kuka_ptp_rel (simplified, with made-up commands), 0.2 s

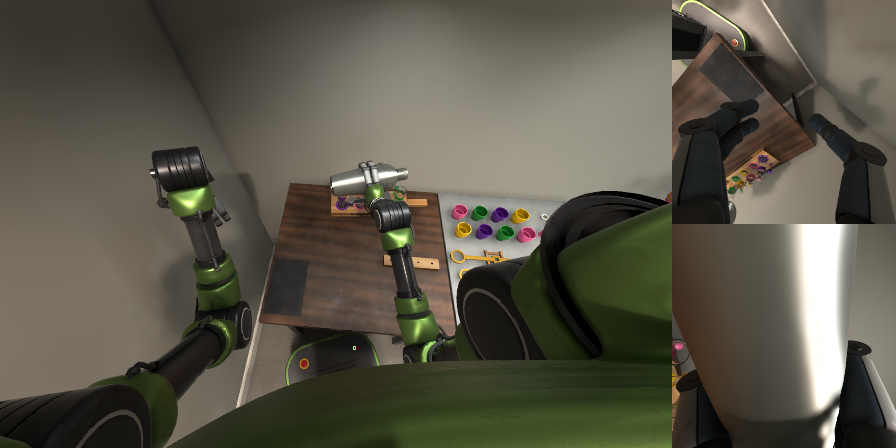R joints 3 -12 125 1 -63 -1, 595 -250 289, 100 -5 0, 0 0 100, 35, tips 0 -36 143, 12 16 143, -12 17 143. L joints -8 19 124 -22 -106 -160, 536 197 322, 0 0 -100, 90 43 1, 56, tips 0 37 146, 12 -35 146, -12 -35 146. Torso joints 716. Base. Head -15 60. Camera 98 -22 885, 48 -13 -87, -27 -96 0

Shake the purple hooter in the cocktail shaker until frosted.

R: PTP_REL {A1 -0.03, A2 -0.13, A3 -0.01, A4 0.05, A5 0.16, A6 0.08}
R: GRIP(20.4)
L: PTP_REL {A1 -0.34, A2 0.05, A3 0.02, A4 -0.31, A5 -0.11, A6 0.09}
L: GRIP(55.9)
